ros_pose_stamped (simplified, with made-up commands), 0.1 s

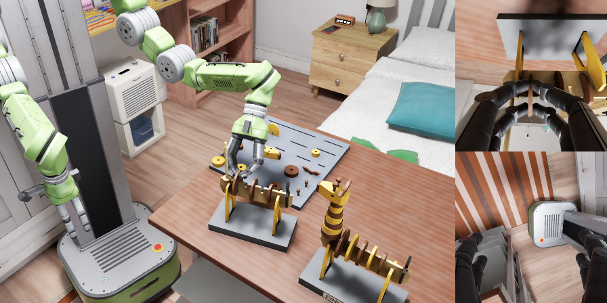R 387 -194 93, -23 0 -97, -97 1 23, 126, tips 18 -74 147, 18 74 147, -18 74 147, -18 -74 147. L 637 194 167, 30 -56 -77, 88 47 1, 0, tips 19 6 146, 18 -9 146, -18 -8 146, -18 7 145. Base. Camera 1234 -314 855, -62 48 -62, 63 77 -3
right_pose: {position: {x: 0.3871, y: -0.1944, z: 0.0928}, orientation: {x: 0.700, y: -0.705, z: -0.081, w: 0.080}}
right_gripper: {position: 0.1261}
right_thumb: {thumb_x: 0.0184, thumb_y: -0.0739, thumb_z: 0.1466}
right_index: {index_x: 0.0184, index_y: 0.0737, index_z: 0.1467}
right_middle: {middle_x: -0.0184, middle_y: 0.0737, middle_z: 0.1467}
right_ring: {ring_x: -0.0184, ring_y: -0.0737, ring_z: 0.1466}
left_pose: {position: {x: 0.6370, y: 0.1940, z: 0.1666}, orientation: {x: 0.487, y: 0.804, z: -0.172, w: 0.293}}
left_gripper: {position: 0.0000}
left_thumb: {thumb_x: 0.0185, thumb_y: 0.0064, thumb_z: 0.1465}
left_index: {index_x: 0.0184, index_y: -0.0086, index_z: 0.1464}
left_middle: {middle_x: -0.0184, middle_y: -0.0079, middle_z: 0.1458}
left_ring: {ring_x: -0.0184, ring_y: 0.0071, ring_z: 0.1453}
base: {forward: 0.0000, left: 0.0000, turn_left: 0.000}

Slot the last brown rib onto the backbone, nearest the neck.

right_pose: {position: {x: 0.3871, y: -0.1946, z: 0.0927}, orientation: {x: 0.700, y: -0.705, z: -0.081, w: 0.081}}
right_thumb: {thumb_x: 0.0184, thumb_y: -0.0738, thumb_z: 0.1467}
right_index: {index_x: 0.0184, index_y: 0.0736, index_z: 0.1467}
right_middle: {middle_x: -0.0184, middle_y: 0.0736, middle_z: 0.1467}
right_ring: {ring_x: -0.0184, ring_y: -0.0732, ring_z: 0.1472}
left_pose: {position: {x: 0.6359, y: 0.1942, z: 0.1593}, orientation: {x: 0.487, y: 0.805, z: -0.172, w: 0.291}}
left_thumb: {thumb_x: 0.0185, thumb_y: -0.0186, thumb_z: 0.1315}
left_index: {index_x: 0.0184, index_y: 0.0273, index_z: 0.1224}
left_middle: {middle_x: -0.0184, middle_y: 0.0250, middle_z: 0.1249}
left_ring: {ring_x: -0.0184, ring_y: -0.0235, ring_z: 0.1258}
base: {forward: -0.0001, left: -0.0001, turn_left: 0.000}
